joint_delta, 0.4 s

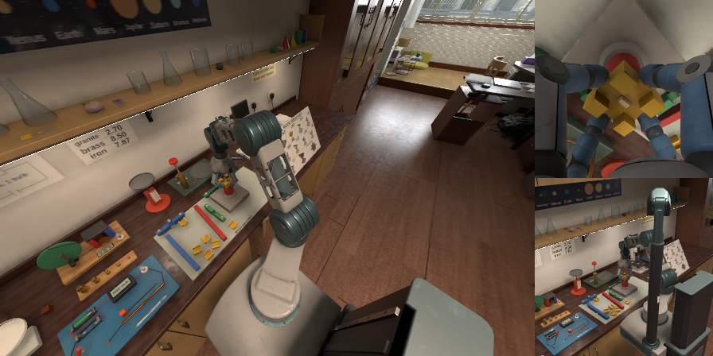R joints 67 -60 29 94 -2 57 -101, 542 -196 140, 0 1 -100, -9 100 1, 49, tips 0 -34 156, 34 0 157, 0 34 157, -34 0 157. Torso joints 564. Base. Camera -6 104 777, 47 -51 -72, -74 -68 0

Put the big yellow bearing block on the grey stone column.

R500500505503501492500485t500513495i478500491m500478491r522500491 B500500500
